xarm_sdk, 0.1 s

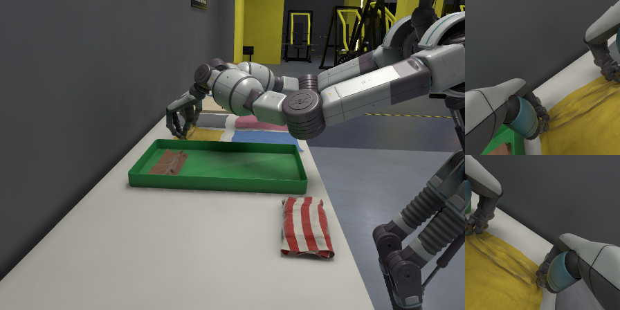R 943 -284 48, 0 0 -100, 100 2 0, 0, tips 21 47 154, 29 61 154, 6 61 152. L 948 -83 49, 0 -1 -100, -100 5 0, 0, tips 21 -47 153, 31 -63 155, 6 -61 154. Base. Camera 639 1406 465, 7 -95 -32, -100 -8 2
right.set_servo_cartesian([942.5, -284.1, 47.9, -179.7, -0.1, 91.4])
right.set_gripper_position(0)
right.move_thumb(20.7, 46.5, 153.8)
right.move_index(28.7, 61.3, 154.3)
right.move_middle(6.0, 60.7, 152.2)
left.set_servo_cartesian([947.6, -82.9, 48.7, 179.9, -0.5, -93.0])
left.set_gripper_position(0)
left.move_thumb(21.1, -46.5, 153.1)
left.move_index(30.8, -63.3, 155.2)
left.move_middle(6.1, -61.4, 153.7)
base.move(0.0, 0.0, 0.0)

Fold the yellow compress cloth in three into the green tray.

right.set_servo_cartesian([941.3, -284.6, 56.0, -179.6, -0.1, 91.3])
right.move_thumb(22.9, 66.8, 147.0)
right.move_index(28.6, 49.5, 149.4)
right.move_middle(6.1, 59.0, 151.3)
left.set_servo_cartesian([945.9, -82.4, 57.2, 179.7, -0.4, -93.0])
left.move_thumb(22.8, -65.2, 147.1)
left.move_index(29.2, -49.0, 149.1)
left.move_middle(6.4, -57.7, 152.0)
base.move(0.1, 0.0, 0.0)
